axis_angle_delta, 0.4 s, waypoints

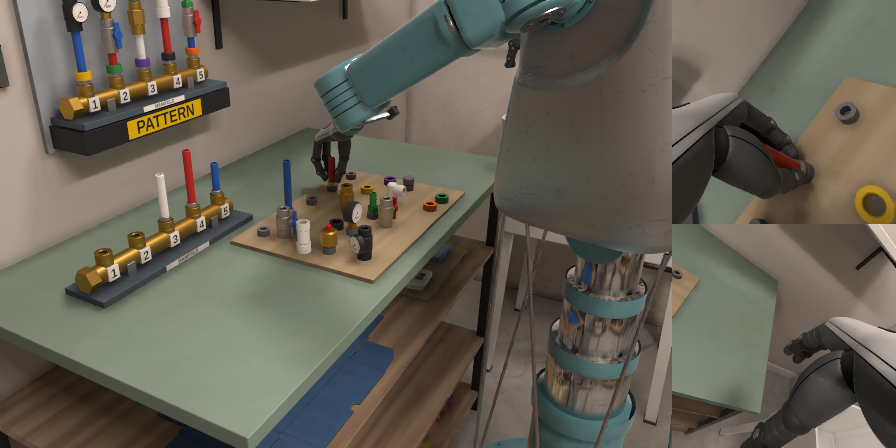R 378 -293 261, 0 0 -100, 100 0 0, 96, tips 15 -12 123, 21 106 124, 4 106 125. L 592 90 45, 0 0 -100, -100 -9 0, 12, tips 15 -33 125, 21 -60 126, 4 -60 125. Base. Camera -410 901 529, 70 -57 -42, -64 -77 -1

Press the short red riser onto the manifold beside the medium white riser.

right position: 0.0 0.0 0.0
left position: 0.0 0.0 0.0; rotation: -0.29 0.62 0.73 0.7; gripper: 0.0; thumb: 0.1 -0.8 -0.3; index: -0.1 0.6 -0.2; middle: 0.0 0.4 -0.1
base: 0.0 0.0 0.0
